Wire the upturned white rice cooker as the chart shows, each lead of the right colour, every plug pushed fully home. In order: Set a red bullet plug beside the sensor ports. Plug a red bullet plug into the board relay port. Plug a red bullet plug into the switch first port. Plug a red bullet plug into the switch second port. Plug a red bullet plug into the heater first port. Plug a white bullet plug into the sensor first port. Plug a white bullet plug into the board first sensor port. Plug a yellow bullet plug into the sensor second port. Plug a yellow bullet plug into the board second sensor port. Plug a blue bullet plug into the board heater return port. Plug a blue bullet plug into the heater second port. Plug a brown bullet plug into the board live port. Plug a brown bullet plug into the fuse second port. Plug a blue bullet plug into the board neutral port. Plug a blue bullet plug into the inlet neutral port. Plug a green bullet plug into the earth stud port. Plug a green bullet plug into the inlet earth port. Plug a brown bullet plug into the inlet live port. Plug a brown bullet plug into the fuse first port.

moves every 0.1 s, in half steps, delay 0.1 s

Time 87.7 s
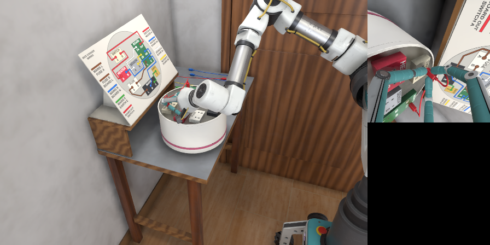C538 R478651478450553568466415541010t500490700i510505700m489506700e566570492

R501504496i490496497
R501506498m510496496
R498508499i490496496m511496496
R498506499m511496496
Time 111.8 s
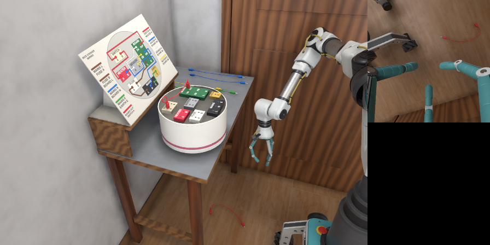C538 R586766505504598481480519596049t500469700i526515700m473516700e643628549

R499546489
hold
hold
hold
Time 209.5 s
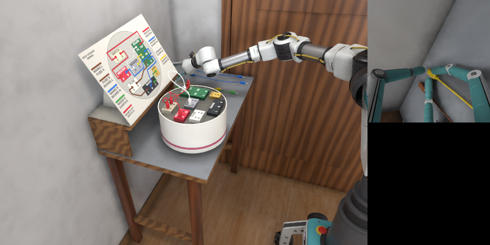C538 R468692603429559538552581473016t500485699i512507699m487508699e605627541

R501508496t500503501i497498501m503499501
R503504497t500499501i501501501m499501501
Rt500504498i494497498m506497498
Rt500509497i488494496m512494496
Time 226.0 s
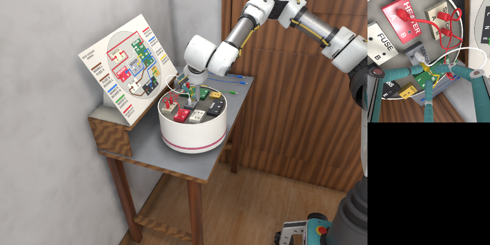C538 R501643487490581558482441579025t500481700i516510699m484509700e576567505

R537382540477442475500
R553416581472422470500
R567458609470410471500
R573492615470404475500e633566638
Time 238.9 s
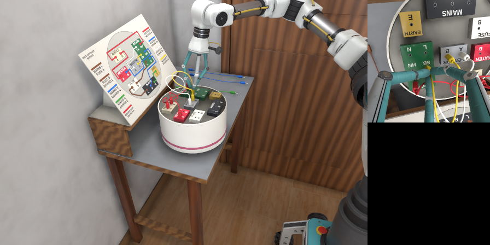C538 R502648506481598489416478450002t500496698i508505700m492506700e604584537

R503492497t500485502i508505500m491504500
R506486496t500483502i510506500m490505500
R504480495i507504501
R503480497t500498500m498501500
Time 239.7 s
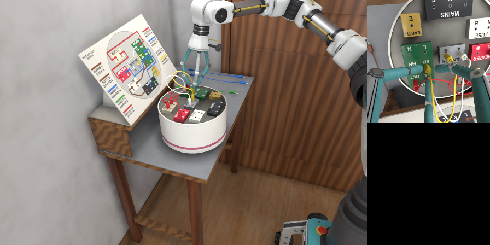C538 R502646506482598489416479450027t500480700i517510700m483510699e604583536

R506488494
R511478493
R513460494
R513442498
R511408504503496503500e508464490
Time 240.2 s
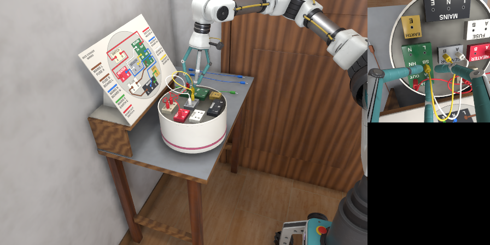C538 R503644505482598489416479450026t500481699i516510700m483510699e605582536

R509380516507488504500
R507386549511474510500
R503424585519460513500
R507484623526450517500e541526529
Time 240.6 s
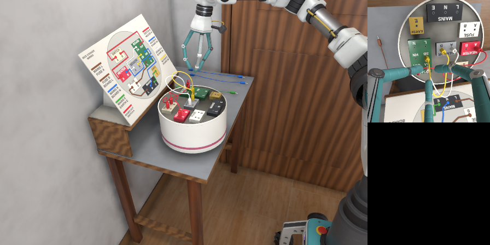C538 R505626508480597490420478444026t500481699i516510700m483510699e606576535

R512528641532442519500e558546541
R519556646537436521500e571556547
R520566646542430520500
R522572642549426518500
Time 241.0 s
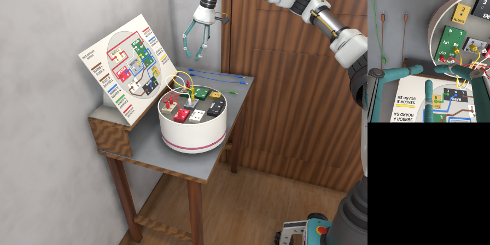C538 R505627531471596498444482419026t500481699i516510700m483510699e615581540

R524572643553424518500
R525570639556424515500
R526568637559424513500e576558526
R525568639564424511500e576554519
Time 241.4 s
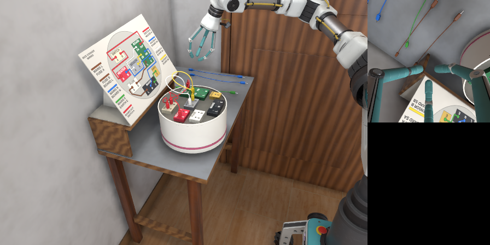C538 R508639556460591510484503401026t500481699i516510700m483510699e628592547

R526572642566426510500e573554516
R524572643566430505500e562550510
R523570645566436503500t500497500i503501500m498501500e548542508
R519570644565440501500t500491500i508504500m493504500
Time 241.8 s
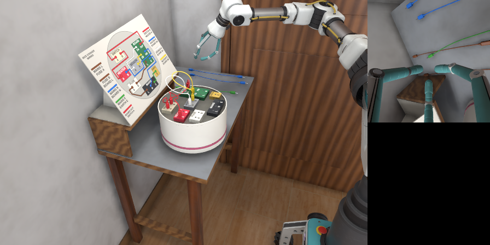C538 R510650580449583522524538411026t500481699i516510700m483510699e640601549

R520574642563446500500t500489500i509505500m491505500
R508586632560452497500t500493500
R496598617554458497500
R483602583545468498500
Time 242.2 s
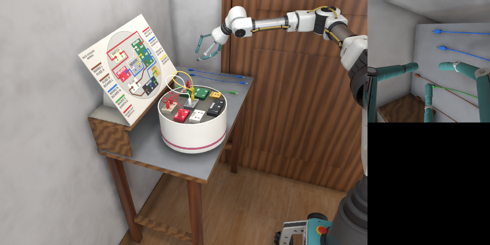C538 R512662604441574531549564441046t500470700i525515700m475514699e644607550

R474602552534476499500
R475588523522486499500
R480566508
R491538501
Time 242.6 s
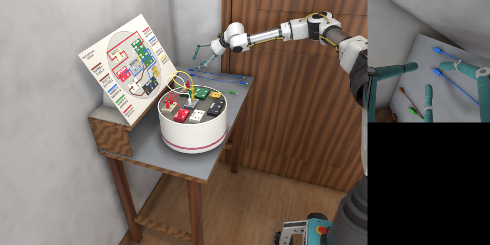C538 R509679616437568537558573465047t500470700i526515700m474515699e639612550

R497516497
R501504496
hold
hold
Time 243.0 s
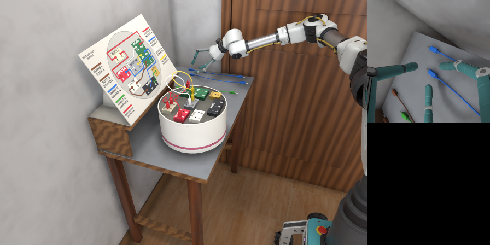C538 R507684617436567537559574467047t500470700i526515700m474515699e636614550

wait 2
R495504496503496505500t500506500i495497500m505498500
R491514497504492508500t500511500i490494500m509495500
R484526497508486513500t500502500i498499500m501499500
R480534497509482516500t500505499i493496498m507496499
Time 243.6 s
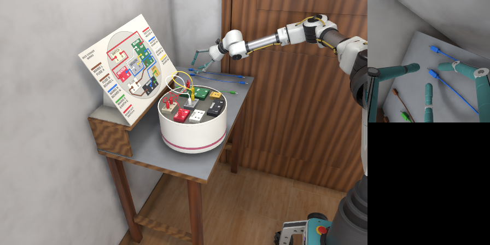C538 R506685617434566537558575468036t500476700i521512700m479513699e636614550

R482534496508486513500t500503500i497498500m502499500
R487532496i496498500m504498500
R493524496t500499500i500500501m500500501
R497516497t500505498i494497498m506496498
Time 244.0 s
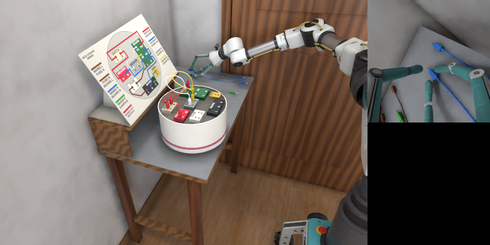C538 R503691617427560534555580476026t500481699i516509699m483510699e634619549

R501510496t500502500i498499500m501499500
R500504494t500507500i496498500m503498500
R502502494t500502501i498499501m502499501
Rt500504500i496498500
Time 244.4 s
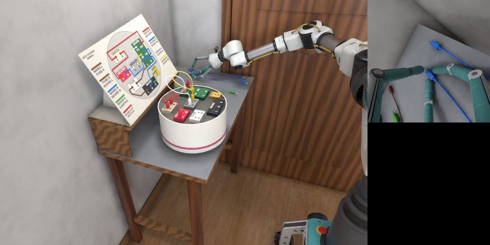C538 R502693617427559534554581476019t500484699i513508699m485508699e633620549

R501498496t500504500i497498500m504498500
Rt500500501i500499500m501500500
Rt500502499i495497498m505498498
R502496494t500506497i489494496m510495496
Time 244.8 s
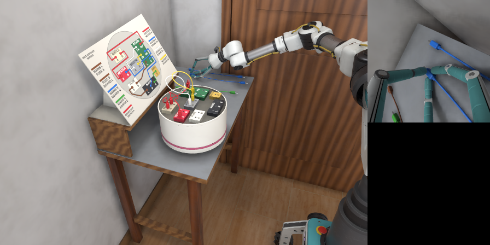C538 R502694617427559534554581476012t500489699i511506700m488506700e633621549

R502494494t500509496i486493494m513493495
R504488493m513494495
R506472494
R509452492t500503499
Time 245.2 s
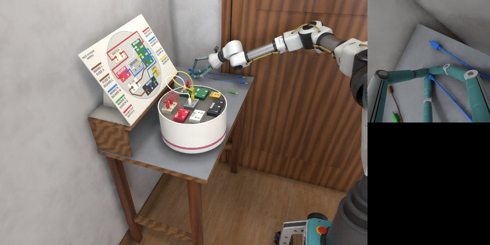C538 R502693617427559534554581476006t500493697i509502698m489504699e633620549

R510432491e511460504
R514426490m513496495e518462504
R510442491
hold
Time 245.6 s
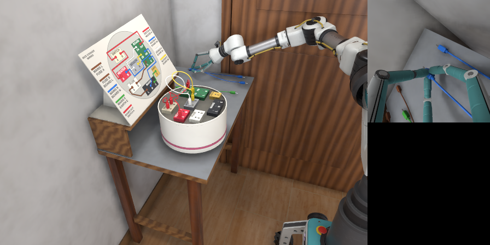C538 R503684616427559534554581477006t500493697i509502698m489504698e637615550

Ri487497495
R502496494
hold
hold
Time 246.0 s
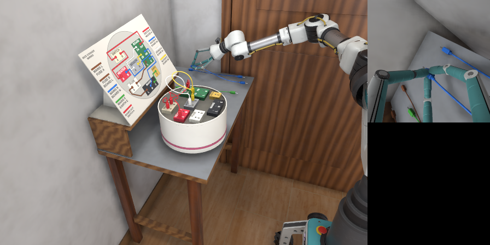C538 R504681616427559534554581476006t500493697i509502698m489504698e638614550

Rm514496495
B501503500
Rm514497495 B503512500
B506525500
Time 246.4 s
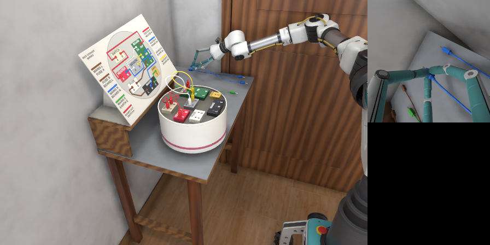C538 R504681616427559534554581476006t500493697i509502698m489504698e638614550

B508533500
B507530500
B504516500
R506502500
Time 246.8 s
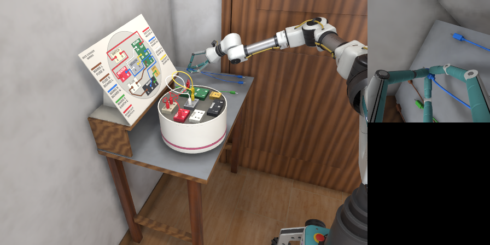C538 R497680605427559534554581477006t500493697i509502698m489504698e632614540

R509512510497500501500i486498495
hold
hold
R498490493
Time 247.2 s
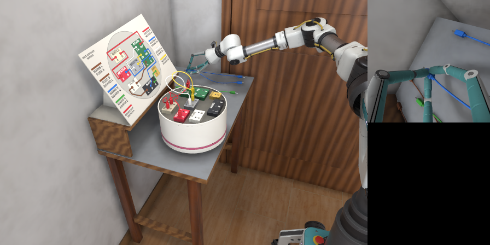C538 R497681606427559534554581476006t500494697i509502698m489504698e631614540

hold
hold
hold
hold
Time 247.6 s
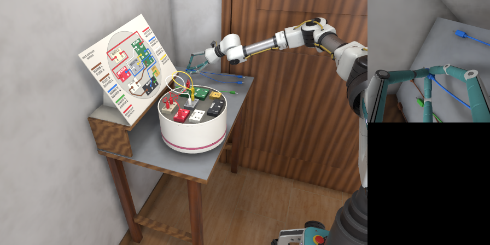C538 R497681605427559534554581476006t500494697i509503698m489504698e631614539

hold
R510490495494502500500t500504499i484497494m516495494
R522482491487506502500t500505499i483496494m517494494
R536468487476510502500t500505498
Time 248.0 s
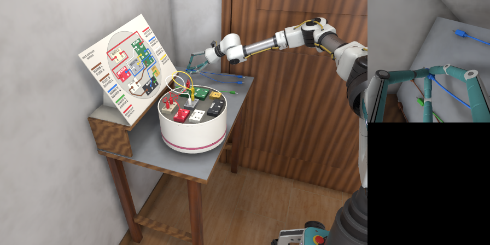C538 R497680605427559534554581476005t500494697i509503698m489504698e631613539

R551460481467514504500i482496493m518494493
R564452473461516504500
R575446464459516503500t500504499
R590436459458518501500
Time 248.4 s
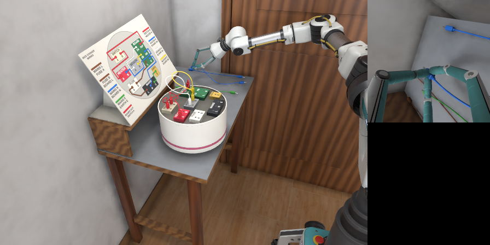C538 R506674603428563528549575456005t500495696i509503698m489504698e639611539

R603426457458518501500
R620414452458518499500m518495493
R632406447458518499500
R636396447458518499500
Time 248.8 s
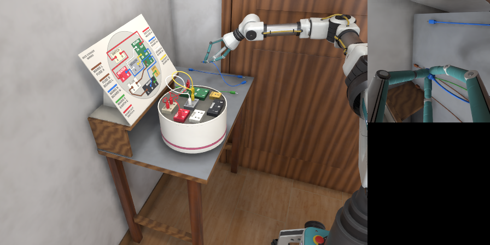C538 R520665596430568521543565437005t500494697i509503698m489504698e655611538

R633394450459520497500
R618392451460520495500e563522475
R605396447460520495500e544520481
R589404437460522495500e530518487
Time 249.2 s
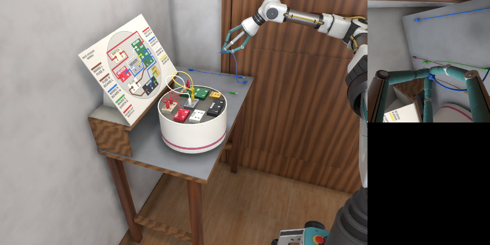C538 R544646587432573512534545418005t500495697i509503698m489505698e672615533

R577414429458522492500e520514490
R562424417459522490500t500503499
R545432410459522490500i481497493m519495493
R527442395461522491500
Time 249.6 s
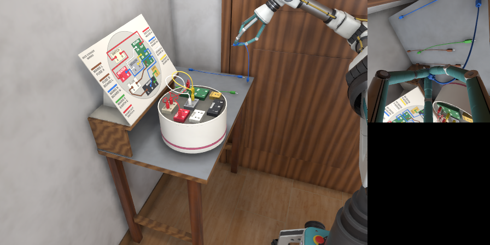C538 R556635577435576504525527407005t500495697i509503698m489505698e677618531

R512450382461524489500
R495462365461524489500
R482474353462524487500
R473482343462524487500m519494493
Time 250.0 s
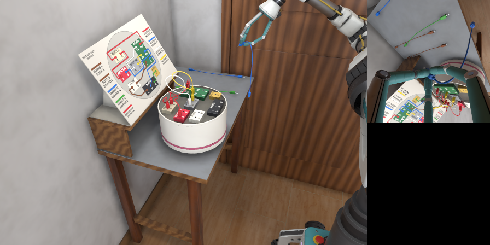C538 R559626555439579495511502401005t500495697i509503698m490505698e677617531

R468486337465524486500e475484513
R465490334465524486500e466482514
R463494329465524486500e459478516
R463496327463524485500
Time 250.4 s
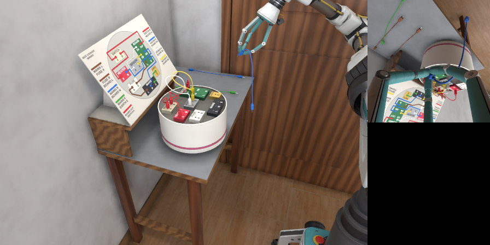C538 R553625528444582487496482402005t500495697i509503698m490505698e673614532

R464496323463526483500
R465494322465526484500
R463496323466526482500
R457494340466526482500e418446512
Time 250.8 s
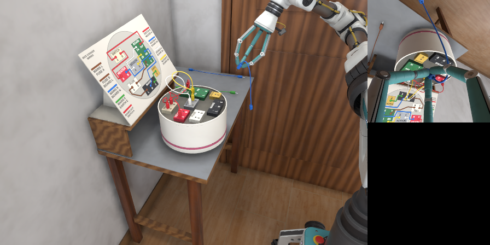C538 R547625499449583479479464409005t500495697i509503698m490505698e664608536

R451494363467526480500t500502499e413442509
R441492398467526480500
R436492428468526481500
R425492458469526479500
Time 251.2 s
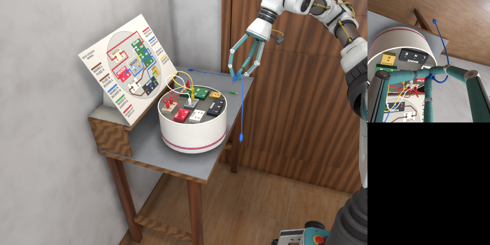C538 R539624476455584471461452422005t500494696i509503698m490505698e648598538

R417490483469526479500i480498493
R403492512473524480500
R394496538477522482500i481498493e427482492
R392498569484516486500m518495493e436486491
